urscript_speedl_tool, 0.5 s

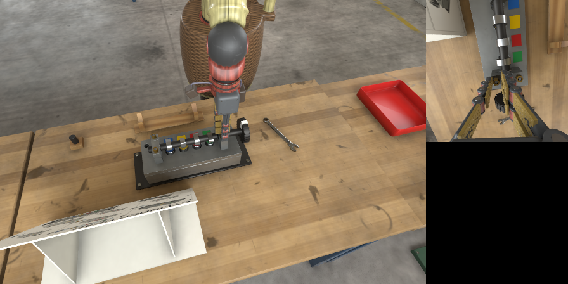R 27 557 431, 0 100 -1, -15 1 99, 19. Base. Camera 705, -1 82 58, 100 1 0

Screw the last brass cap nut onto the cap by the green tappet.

speedl(in_tool([-0.001, -0.001, 0.000, 0.00, 0.00, -0.86]), a=5)
rq_move(255)
set_base([0.000, 0.000, 0.000])
